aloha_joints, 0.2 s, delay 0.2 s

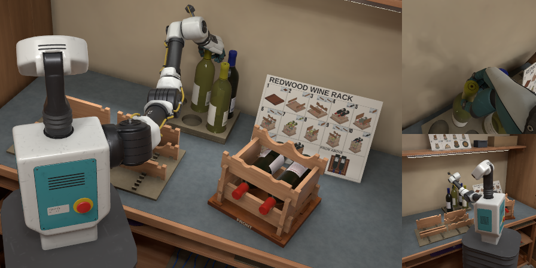R joints 69 32 48 -10 -79 71, 625 -629 272, 45 2 -90, 3 -100 0, 21, tips 17 32 123, 24 67 124, 4 69 123, -13 77 122, -28 79 109. Torso joints 326. Base. Camera -1013 93 1262, 72 -33 -61, -34 -94 10
[1.212, 0.554, 0.836, -0.177, -1.378, 1.231, 0.22, 0.017, 0.032, 0.123, 0.024, 0.067, 0.124, 0.004, 0.069, 0.123, -0.013, 0.077, 0.122, -0.028, 0.079, 0.109, 0.326, 0.000, 0.000, 0.000]

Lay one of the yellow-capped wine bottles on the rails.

[1.285, 0.552, 0.828, -0.200, -1.417, 1.197, 0.07, 0.019, 0.061, 0.109, 0.022, 0.053, 0.119, 0.005, 0.054, 0.117, -0.013, 0.077, 0.122, -0.028, 0.079, 0.109, 0.326, 0.000, 0.000, 0.000]
